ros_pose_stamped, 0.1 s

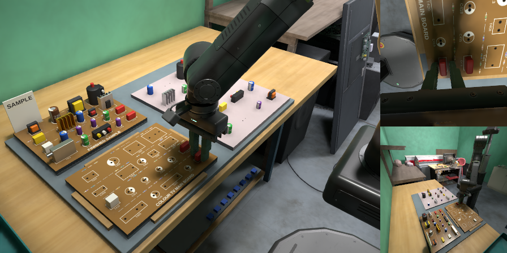R 432 248 808, 0 0 -100, 100 -1 0, 21. Camera 112 680 1291, 50 -62 -60, -77 -64 1
pose: {position: {x: 0.4320, y: 0.2476, z: 0.8076}, orientation: {x: -0.712, y: -0.702, z: 0.001, w: 0.002}}
gripper: {position: 0.0206}

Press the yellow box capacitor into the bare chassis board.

pose: {position: {x: 0.4323, y: 0.2461, z: 0.8185}, orientation: {x: -0.712, y: -0.702, z: 0.001, w: 0.002}}
gripper: {position: 0.0256}
